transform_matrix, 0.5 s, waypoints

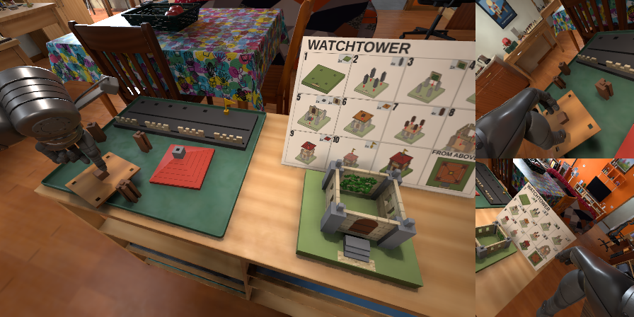R 429 -431 307, 0 0 -100, 98 22 0, 96, tips 15 -12 123, 21 106 124, 4 106 125, -13 107 122, -28 104 102. L 490 414 91, 1 0 -100, -40 -92 0, 39, tips 15 -20 125, 24 -74 125, 6 -74 125, -10 -40 66, -21 -39 60. Base. Camera 249 16 420, 65 16 -74, 17 -98 -6
right matrix: -0.220 0.975 0.000 0.429 0.975 0.220 0.000 -0.431 0.000 0.000 -1.000 0.307; gripper: 0.096; thumb: 0.015 -0.012 0.123; index: 0.021 0.106 0.124; middle: 0.004 0.106 0.125; ring: -0.013 0.107 0.122; little: -0.028 0.104 0.102
left matrix: 0.918 -0.397 0.007 0.490 -0.397 -0.918 -0.002 0.414 0.007 -0.001 -1.000 0.091; gripper: 0.039; thumb: 0.015 -0.020 0.125; index: 0.024 -0.074 0.125; middle: 0.006 -0.074 0.125; ring: -0.010 -0.040 0.066; little: -0.021 -0.039 0.060
base: 0.000 0.000 0.000

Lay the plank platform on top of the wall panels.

right matrix: -0.220 0.975 0.000 0.429 0.975 0.220 0.000 -0.430 0.000 0.000 -1.000 0.307
left matrix: 0.938 -0.348 0.010 0.493 -0.348 -0.938 0.004 0.437 0.008 -0.007 -1.000 0.071; thumb: 0.015 -0.019 0.125
